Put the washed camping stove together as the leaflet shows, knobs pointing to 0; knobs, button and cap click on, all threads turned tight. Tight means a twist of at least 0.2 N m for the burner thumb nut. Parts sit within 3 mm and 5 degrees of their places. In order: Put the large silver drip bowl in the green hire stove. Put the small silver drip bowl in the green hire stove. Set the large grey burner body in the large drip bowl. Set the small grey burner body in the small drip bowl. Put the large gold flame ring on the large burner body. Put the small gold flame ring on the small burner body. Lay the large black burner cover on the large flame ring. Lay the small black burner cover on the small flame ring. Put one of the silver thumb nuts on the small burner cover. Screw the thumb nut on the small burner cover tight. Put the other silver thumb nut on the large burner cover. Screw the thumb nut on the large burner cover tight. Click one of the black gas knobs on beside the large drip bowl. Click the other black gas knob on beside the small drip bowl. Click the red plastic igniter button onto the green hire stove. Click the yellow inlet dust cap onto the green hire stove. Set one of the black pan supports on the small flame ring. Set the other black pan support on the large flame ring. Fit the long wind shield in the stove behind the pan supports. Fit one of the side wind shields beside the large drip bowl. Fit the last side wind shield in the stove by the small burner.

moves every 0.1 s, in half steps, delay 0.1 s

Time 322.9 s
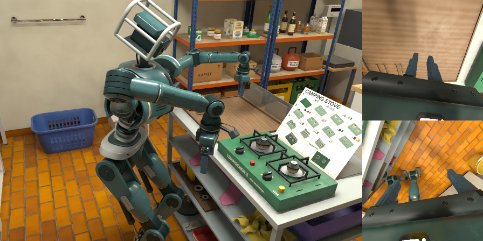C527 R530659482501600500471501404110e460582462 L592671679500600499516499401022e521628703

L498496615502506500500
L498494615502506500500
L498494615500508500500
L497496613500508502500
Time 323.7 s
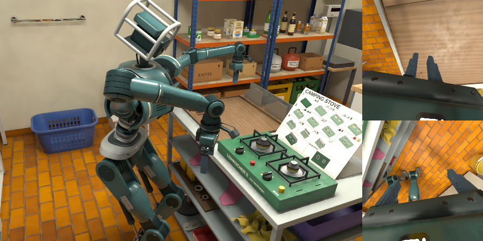C527 R530659482501600500471501404110e460582462 L591669723500600499506499400022e520628704

L501500516
L503500504
hold
hold
B499501499
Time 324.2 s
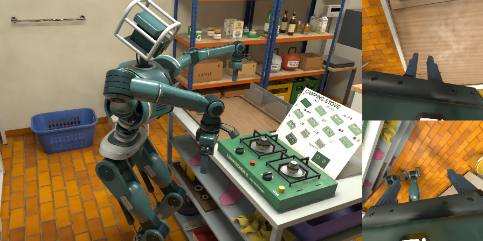C527 R530659482501600500471500404110e460582462 L591669725500600500506500400022e520628704

B495502495
B490504490
B484507485
B479509479
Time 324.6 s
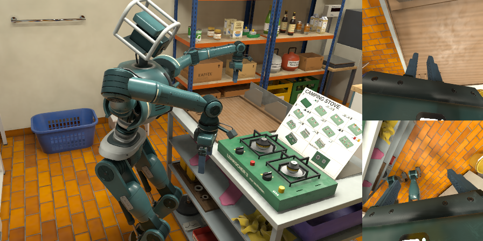C527 R526659483501600500469501405110e454582465 L592669724500600500504500400022e520628705

B474512474
L498500500 B470514469
B465516465
B460518460
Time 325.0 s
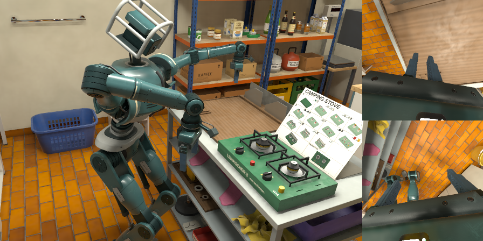C527 R508659486501600500462501407110e434582474 L593669721500600500496500400022e521628708

B456520455
B452522451
B448524447
B445526444
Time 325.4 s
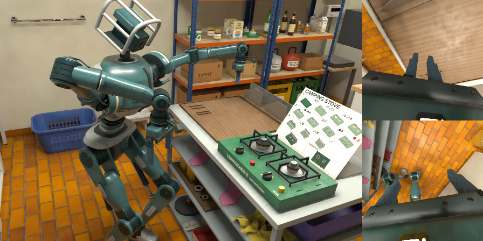C527 R480659494501600500450501413110e403582493 L595669716500600500483500401022e521628712

B442528441
B439529438
B436531435
B435532434
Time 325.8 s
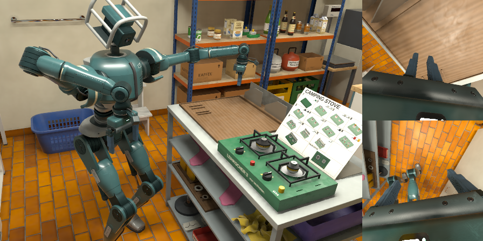C527 R444659510501600500436501423110e368582524 L597669709500600500466500406022e524628718

B433533432
B432533430
B431534429
B431534428
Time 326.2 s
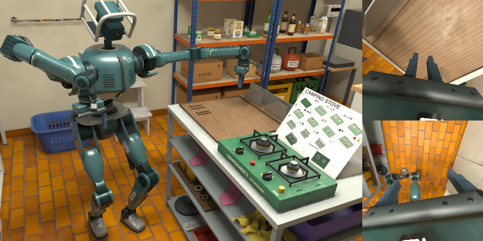C527 R408659537501600500422501438110e336582565 L597669701500600500448500415022e527628725

B431534428
B431534429
B431534430
B432533431
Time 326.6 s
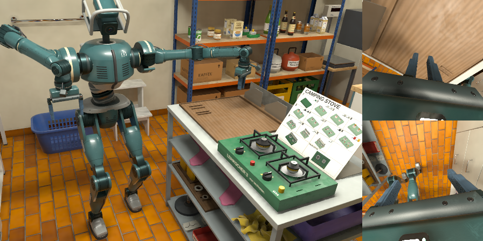C527 R377659571501600499411501455110e312582614 L596669692500600500431500427022e532628730

B434532432
B435531434
B438530437
B440529439
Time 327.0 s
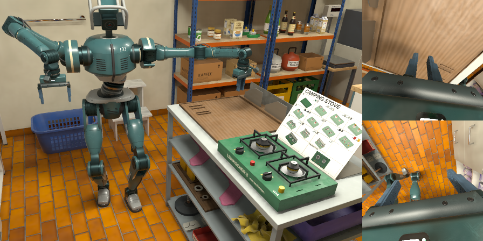C527 R354659608501600499404501473110e299582662 L593669685500600500419500442022e538628734

B443527442
B446525445
B450524449
B454522453
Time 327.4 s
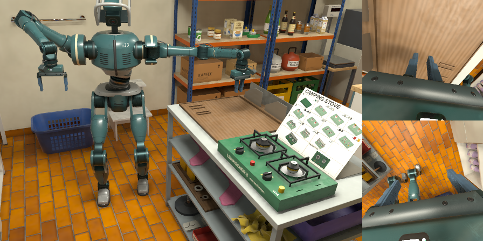C527 R341659643501600499401501490110e296582704 L589669680500600500410500456022e543628737

B458519457
B462517461
B467515466
B472513471
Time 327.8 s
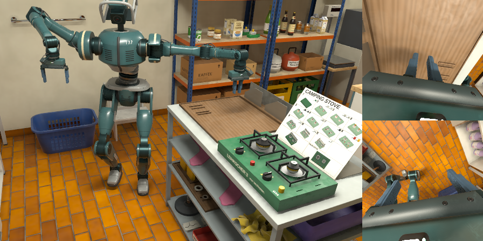C527 R336659669501600499400501502110e298582734 L586669676500600500405500467022e547628738

B476510477
B481508482
B487505487
B492503492
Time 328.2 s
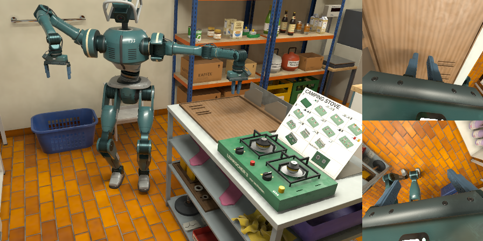C527 R334659684500600499400501508110e300582749 L584669674500600500404500474022e549628739

B497502497
B498505502
B497510507
B494516512
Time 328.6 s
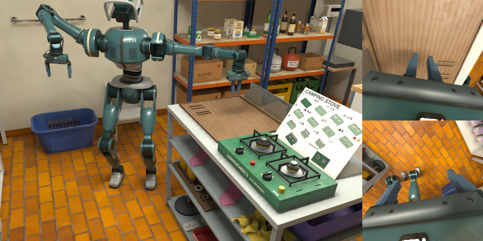C527 R335659685501600499400501509110e302582750 L585669674500600500403500474022e551628740

B491522515
B489528518
B488532521
B487534524
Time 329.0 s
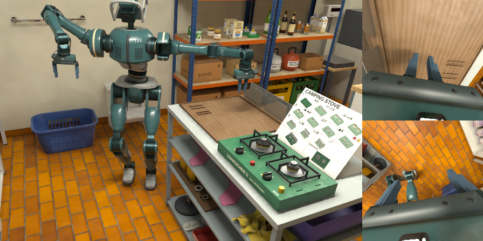C527 R349659685501600499400501504110e315582747 L600669685500600500405500470022e564628750

B486536525
B485536525
B486535524
B487533522
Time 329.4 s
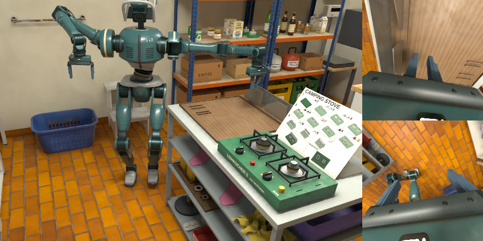C527 R372659685500600499400500497110e333582744 L622669703500600500407500463022e581628766

B488530520
B490526518
B492521515
B495516511
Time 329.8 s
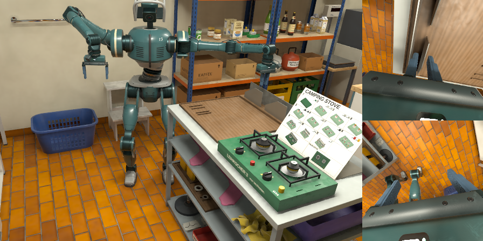C527 R390659686500600499400500491110e346582743 L638669719500600500409500458022e593628778

B497509506
hold
hold
hold
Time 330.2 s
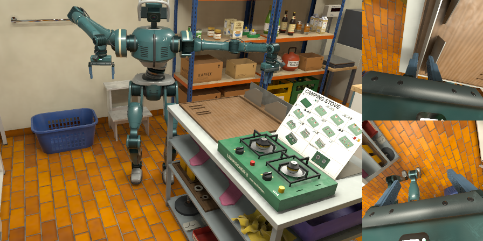C527 R394659686500600499401500490110e349582743 L642669723500600500410500456022e595628780

hold
hold
hold
hold
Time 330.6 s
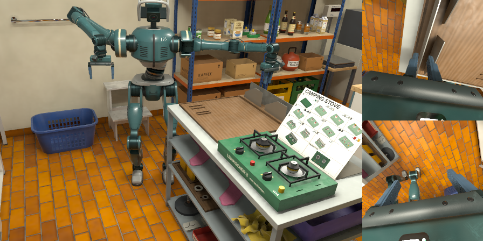C527 R394659686501600499401500490110e349582743 L642669723500600500410500456022e595628780

L493518507500502500500
L489536514500504500500
L487548519500504500500
L487550517498504500500
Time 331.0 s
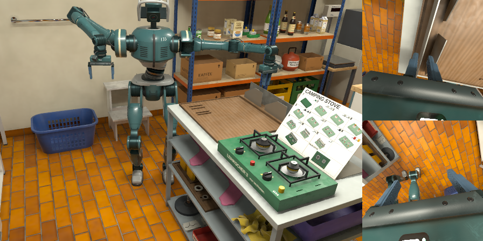C527 R394659686501600499401500490110e349582743 L640675725500600500409500458022e595628785

L492544512498504500500
L497538505
L500532500
L500530500
